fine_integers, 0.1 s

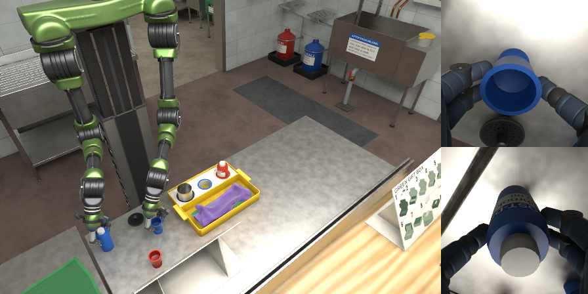R 427 -365 90, 0 0 -100, -70 71 0, 45, tips 0 -30 144, 12 32 147, -12 33 147. L 492 -149 59, 0 0 -100, 49 -87 0, 39, tips 0 27 144, 12 -29 147, -12 -29 147. Base. Camera 1345 -388 1216, -62 44 -65, 60 80 -3
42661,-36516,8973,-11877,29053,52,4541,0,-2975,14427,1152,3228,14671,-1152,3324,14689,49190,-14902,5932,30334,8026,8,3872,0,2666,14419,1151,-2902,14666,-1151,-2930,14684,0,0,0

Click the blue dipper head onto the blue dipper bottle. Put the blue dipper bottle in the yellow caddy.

42653,-36063,10073,-11879,29052,48,3059,0,-152,13368,1151,731,13973,-1151,726,13989,49124,-13813,10046,30335,8026,5,2374,0,-164,13279,1151,-398,13869,-1152,-425,13887,-1,-4,-3
